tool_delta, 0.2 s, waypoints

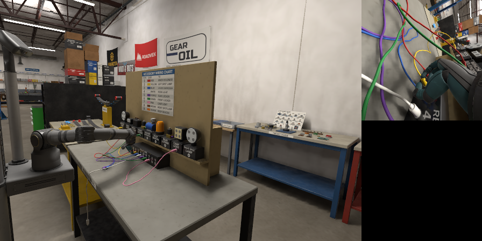R -347 455 1341, 25 92 29, -63 -8 77, 7, tips 14 25 90, 15 53 91, 5 37 62. Base. Camera 1383, 1 15 99, 100 -4 0

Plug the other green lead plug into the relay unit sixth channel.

R500501507500500500499t500500500i500500500m500500499 B500500500
